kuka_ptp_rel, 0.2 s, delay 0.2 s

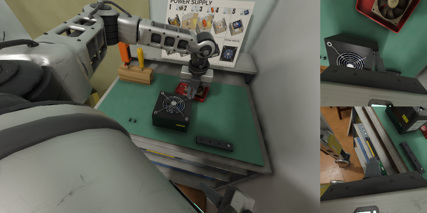R joints -28 9 -17 131 -136 74 -97, 232 -13 29, 17 76 -63, 86 20 47, 0. L joints 88 47 -99 98 -93 80 -100, 460 221 119, 0 0 -100, 49 -87 0, 8. Torso joints 479. Base. Head 44 51. Camera 95 53 506, 45 44 -78, 69 -72 0

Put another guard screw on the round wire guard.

R: GRIP(0.1)
L: PTP_REL {A1 -0.17, A2 -0.04, A3 -0.06, A4 -0.08, A5 -0.14, A6 -0.18, A7 -0.01}
L: GRIP(0.4)
